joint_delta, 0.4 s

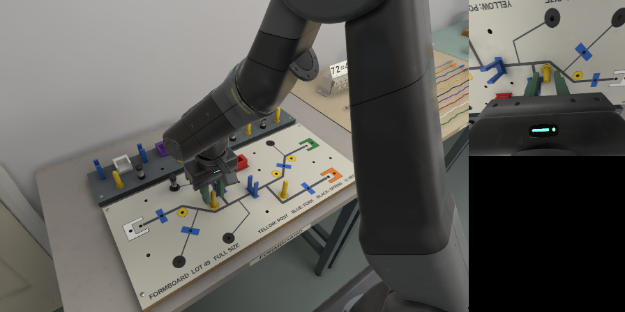R joints -21 38 99 0 42 22, 489 98 42, 0 0 -100, 0 100 0, 30. Torso joints 434. Base. Camera 100 306 591, 60 -41 -69, -55 -83 2

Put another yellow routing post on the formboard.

R512452428500620488500 B500500500
